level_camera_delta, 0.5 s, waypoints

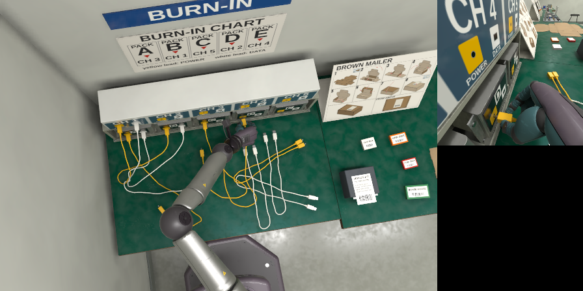R 114 1516 382, -8 79 60, 99 0 13, 4, tips 16 34 124, 16 59 125, 6 45 62, -10 43 56, -22 41 51. Base. Camera 1581, 0 98 19, 100 0 0

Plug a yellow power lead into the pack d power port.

R497500507500504503497t501515495i502485495m500500500r500500500l500500500 B500500500
